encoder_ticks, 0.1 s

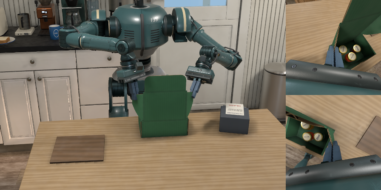R joints 96 25 -92 80 -90 77 18, 567 -74 1034, 20 15 -97, 61 -79 1, 2. L joints 46 45 -39 109 59 -66 8, 561 164 1027, 60 -44 -66, -60 -80 0, 2. Torso joints 425. Base. Camera 1940 -184 1655, -91 9 -41, 11 99 -1
3137,2332,999,2964,1027,2926,2255,2,2573,2560,1610,3285,2715,1299,2141,2,425,0,0,2048

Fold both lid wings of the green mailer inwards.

3146,2322,988,2989,999,2928,2401,0,2571,2532,1592,3337,2586,1241,2303,0,425,0,0,2048
